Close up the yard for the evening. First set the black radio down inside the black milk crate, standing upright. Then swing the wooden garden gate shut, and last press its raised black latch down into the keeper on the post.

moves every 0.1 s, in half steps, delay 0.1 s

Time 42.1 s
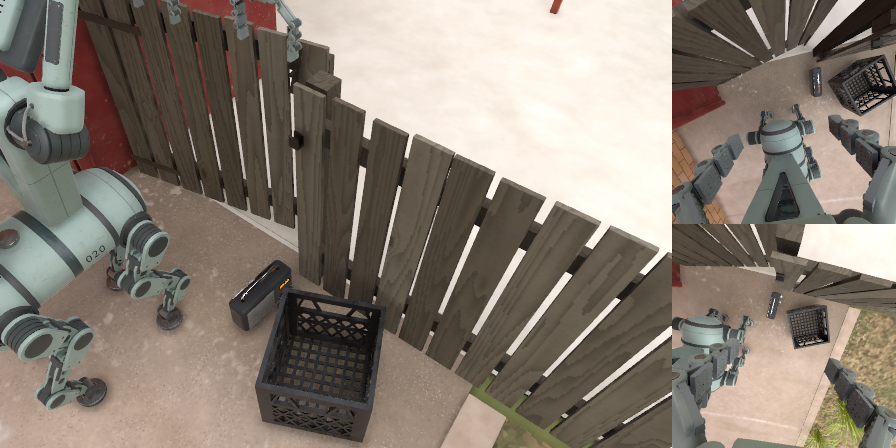C550 R474634472500600500582500443116e390592473 L399654537500600500582500443116e317611553

hold
R500502500 L500502500
R500510500e500510500 L500510500e500510500
R500522500e500522500 L500522500e500522500
R500532500e500534500 L500532500e500534500
R500540500e500540500 L500540500e500540500
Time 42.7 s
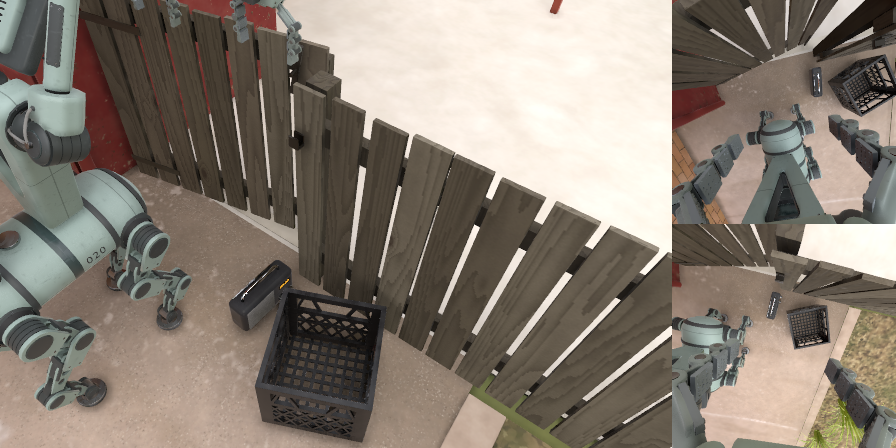C550 R473638472500600500582500443116e390596473 L399658537500600500582500443116e317615553

R500548500e500544502 L500548500e500544502
R502552500e498544504 L502552500e500546504
R500546500e500542502 L500546500e500542502
R500540500e500540500 L500540500e500540500
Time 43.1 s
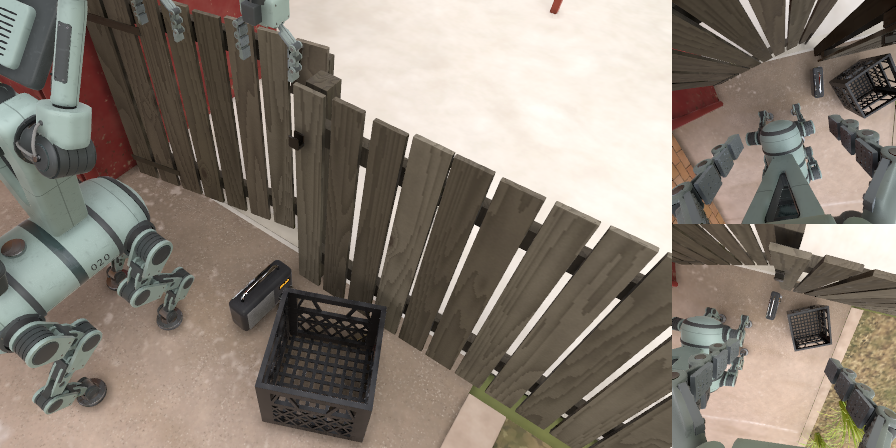C550 R474648472500600500582500443116e390606474 L399668537500600500582500443116e317625554

R498538500e500540500 L500538500e500540500
R500542500e500540500 L500542500e500540500
R500540500e500540498 L500540500e500540500
R500540500e500540500 L500540500e500540500
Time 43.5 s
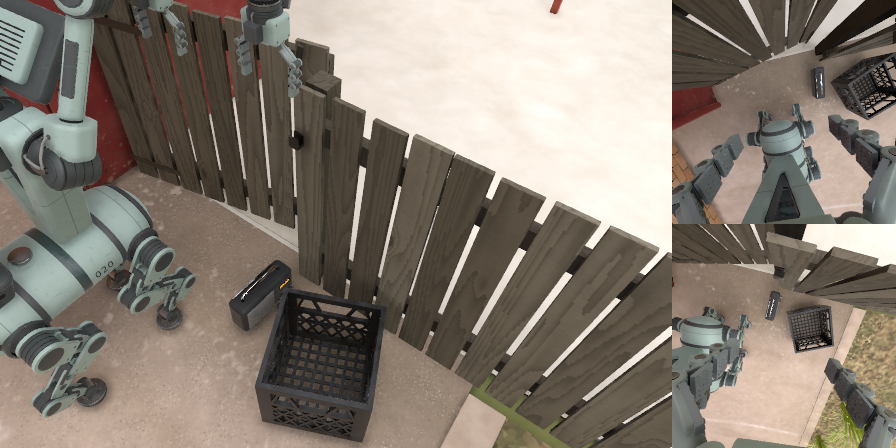C550 R474656472500600500582500443116e390612474 L399676537500600500582500443116e317632554

R500538500e500540500 L500538500e500540500
R500540500e500540500 L500540500e500540500
R500540500e500540500 L500540500e500540500
R500538500e500540500 L500538500e500540500
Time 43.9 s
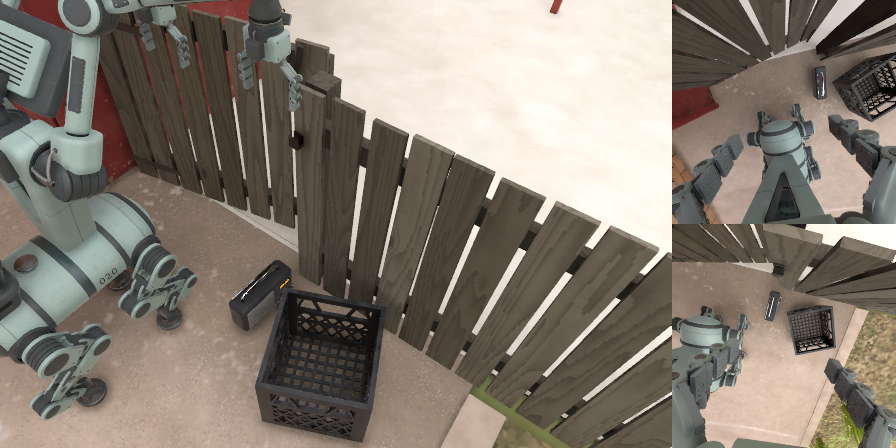C550 R474666472500600500582500443116e390623473 L399686537500600500582500443116e317643554

R500538500e500540500 L500538500e500538500
R500538500e500540500 L500538500e500538500
R500540500e500540500 L500540500e500540500
R500540500e500540500 L500540500e500540500
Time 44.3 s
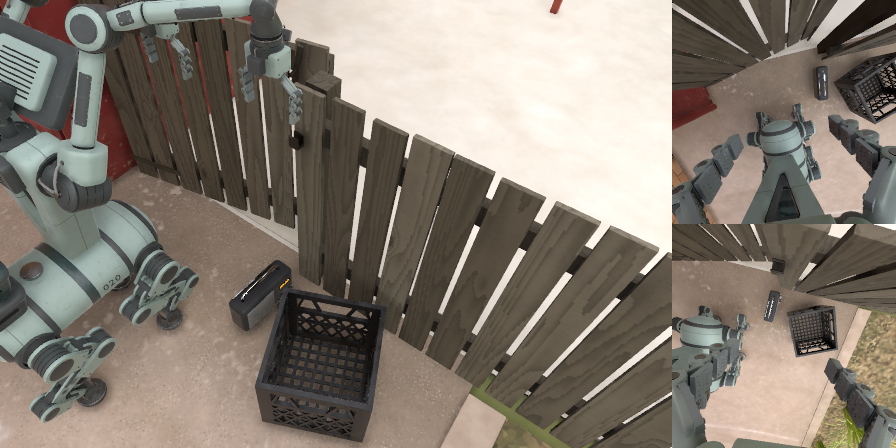C550 R474675472500600500582500443116e390632474 L399695537500600500582500443116e317652554

R500540500e500540500 L500540500e500540500
R500540500e500540500 L500540500e500540500
R500538500e500540498 L500538500e500540498
R500530500e502540496 L500530500e500538496
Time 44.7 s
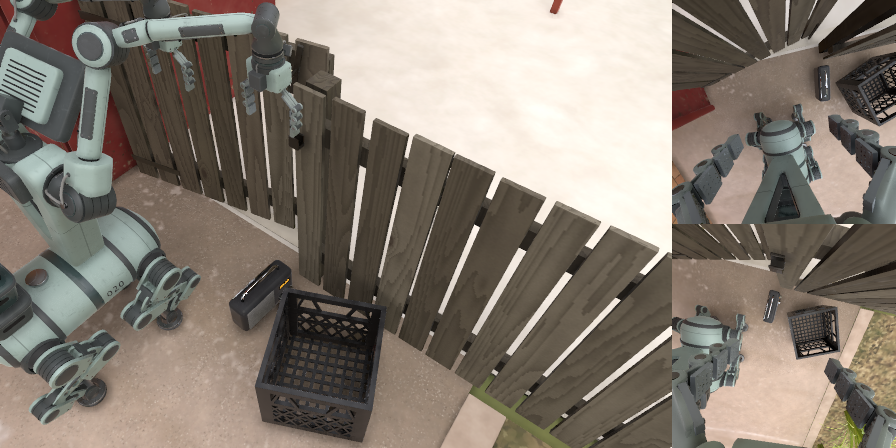C550 R474683472500600500582500443116e390639474 L399703537500600500582500443116e317658554

R500520500e502530496 L500520500e500528496
Re502514498 Le500514498
R500502500 L500502500
hold
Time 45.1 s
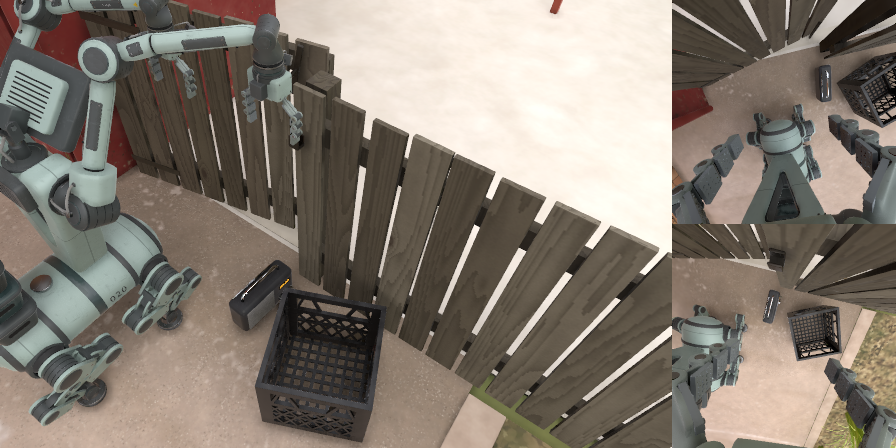C550 R474687472500600500582500443116e390645473 L399707537500600500582500443116e317664553

hold
hold
R496522502500500502495
R494548504502500502490
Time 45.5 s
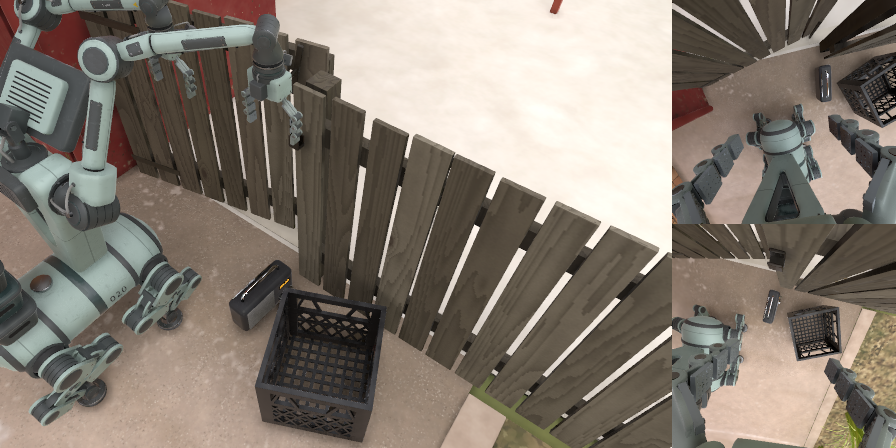C550 R473688472500600500582500443116e390645473 L399707537500600500582500443116e317664553

R490574506504500502500e486504514
R486588508504502504487e488504516
R486600508504502506500e494508518
R486606510504500506495e498510520
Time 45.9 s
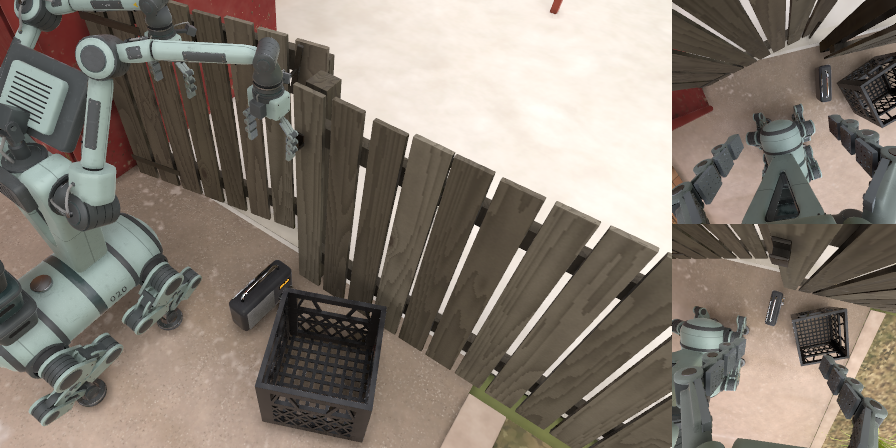C550 R471705473497600503582504442102e388647477 L399707537500600500582500443116e317664553

R484608510504500506500e502512520
R484608510504502504494e508512518
R484608508504502504500e514514516
R484608508504500506495e522516516
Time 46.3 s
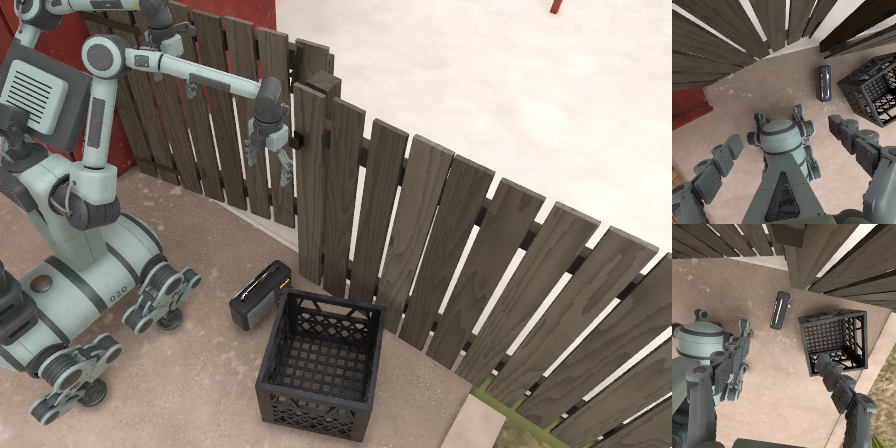C550 R468729475493600506581509442091e390649481 L399707537500600500582500443116e317664553

R484608510504500506500e530518514
R484606510504502504494e534518512
R484606510504502504500e538522511
R486608510504500506495e544526509
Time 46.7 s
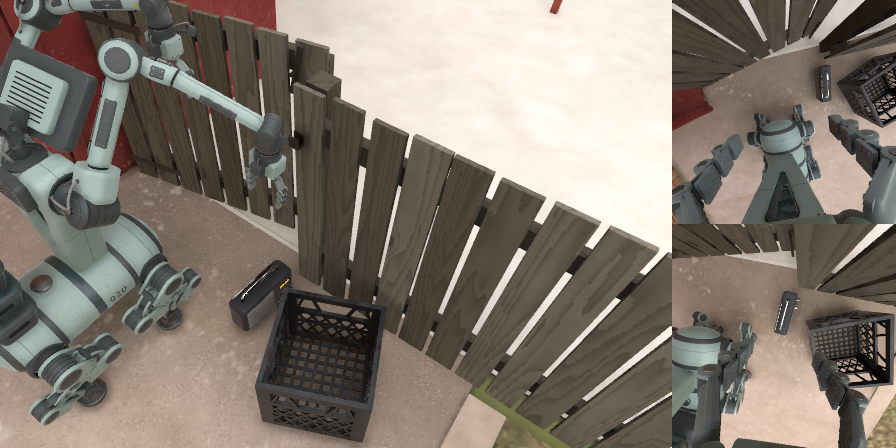C550 R464753477489599509580514442082e397654484 L399707537500600500582500443116e317664553

R484608510504500506500e550530509
R484606508504502504495e552532507
R484606508504502504500e556536505
R484608510504502504494
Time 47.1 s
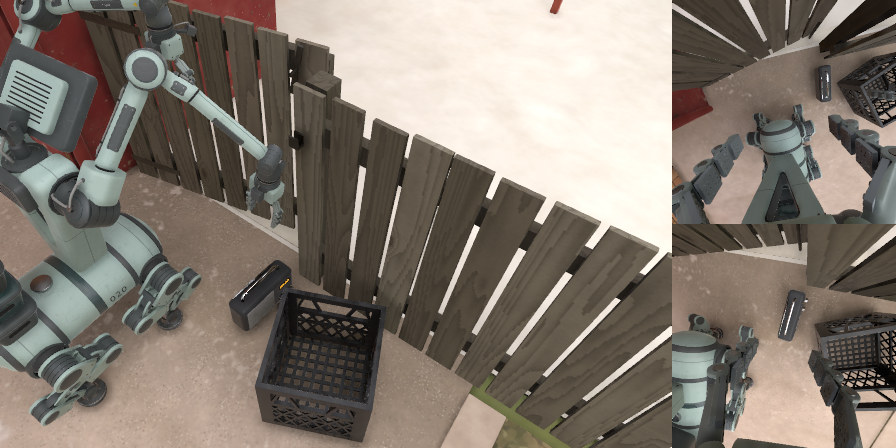C550 R461777479485598512579519441073e409661486 L399707537500600500582500443116e317664553

R484608510504502504500e552562527
R484608508504500506495e541584549
R486606508504500506500e533598556
R486606510504502504495e525608556
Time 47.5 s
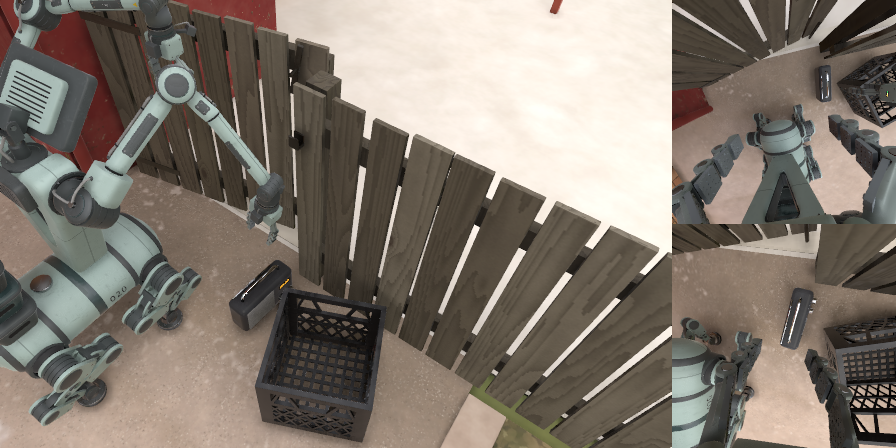C550 R457801481480597514577525442063e420679494 L399707537500600500582500443116e317664553

R486606510504502504500e515612554
R484608510504500504500e507620550
R484608510504500504500e499626544
R486606510504502504500e489630538
